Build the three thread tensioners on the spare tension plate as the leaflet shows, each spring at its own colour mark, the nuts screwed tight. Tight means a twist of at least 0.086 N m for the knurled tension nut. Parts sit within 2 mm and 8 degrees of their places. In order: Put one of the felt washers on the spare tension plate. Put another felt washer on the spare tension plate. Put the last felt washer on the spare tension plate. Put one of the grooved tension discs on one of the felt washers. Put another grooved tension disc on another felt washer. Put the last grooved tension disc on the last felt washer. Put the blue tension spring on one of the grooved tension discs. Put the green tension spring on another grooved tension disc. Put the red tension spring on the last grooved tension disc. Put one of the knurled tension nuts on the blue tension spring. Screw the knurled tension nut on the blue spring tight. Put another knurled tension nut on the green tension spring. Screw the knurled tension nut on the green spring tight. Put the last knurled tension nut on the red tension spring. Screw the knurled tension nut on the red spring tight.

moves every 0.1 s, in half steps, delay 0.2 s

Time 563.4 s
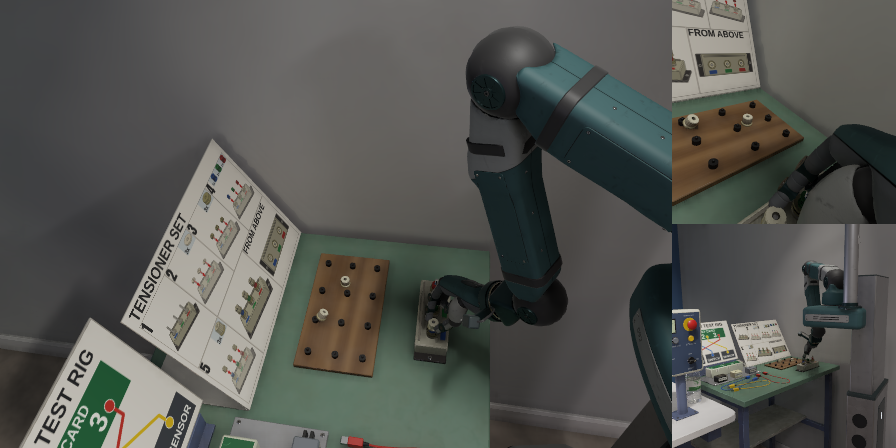C548 R531722385455589488474500597003t509534623i517559625m507545563e544593385

Ri501484494
hold
Rt504515495i501489496
Rt498504499i501497499
Rt493494501i501503501
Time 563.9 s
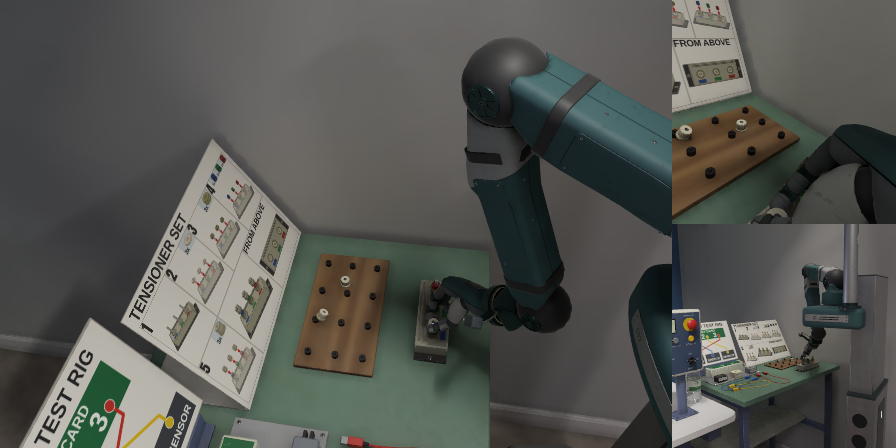C548 R531722386450586490479499598000t525537623i516557624m507545563e543597385

Rt493493501i500505501
Rt494493500i500506500
Rt495496500
hold
Rt499499500m500500502
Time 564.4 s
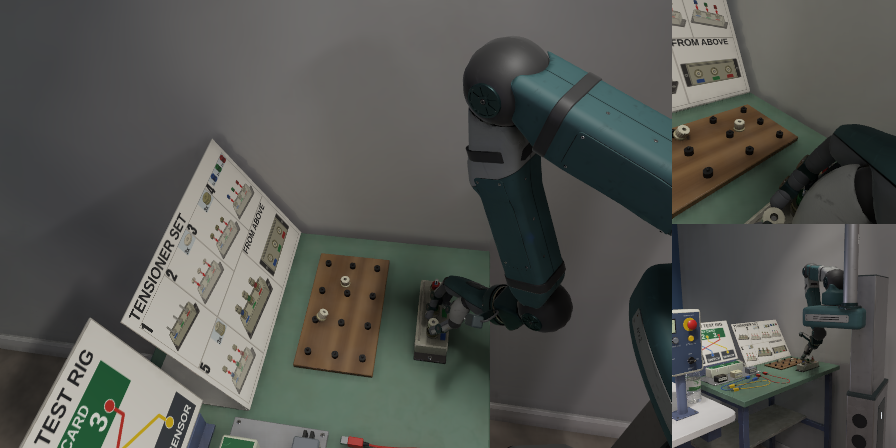C548 R531722386450586490479500598010t520529624i517563625m507545563e544597386

Rt498497500i499503500m500499506
R500496500t497498501
R500490500i499503501m500500506
R500484500t498500500m499500506
R497478501501498498500t499499499m499500502
R484470511503492495500m500500502
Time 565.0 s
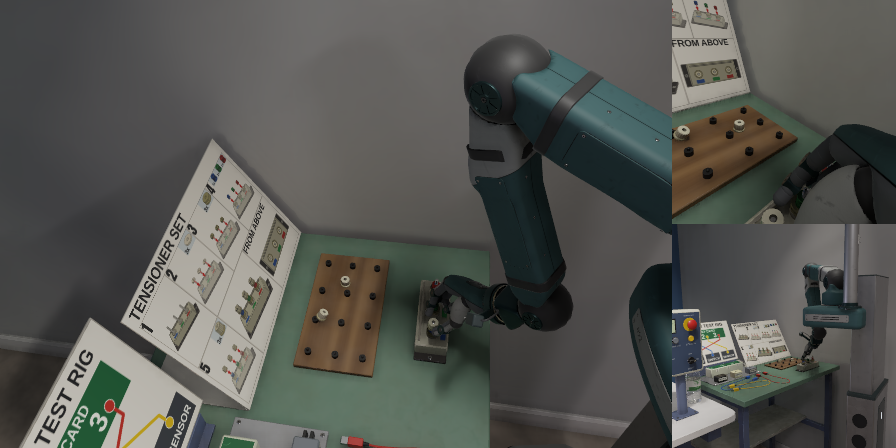C548 R531722386450586490479500598014t516526625i516567625m507544569e544596386

R467466522506486490500t500499500m500500502
R449472537511480486500
R439484545513474482500
R433496548514472481500
R430504548514472481500
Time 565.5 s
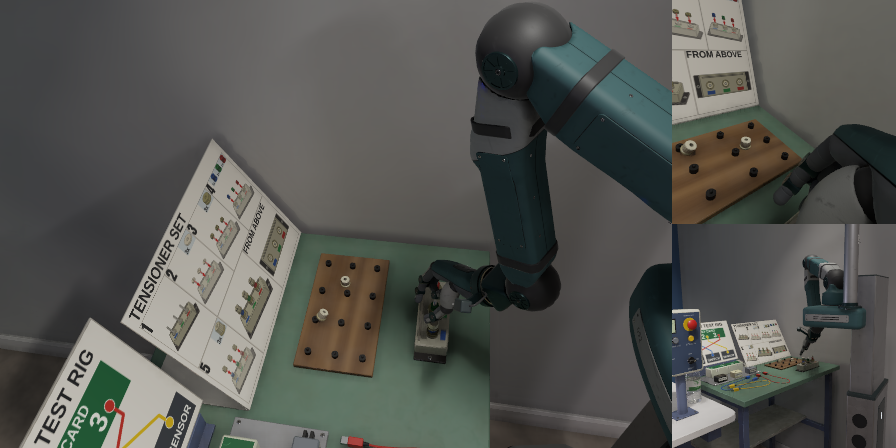C548 R526715390457590490470497595016t515525624i516568626m506543574e545584382

R433510548514472481500
R433516548516472482500
R433520548516472482500
R434524546515474483500
R441526541514476485500
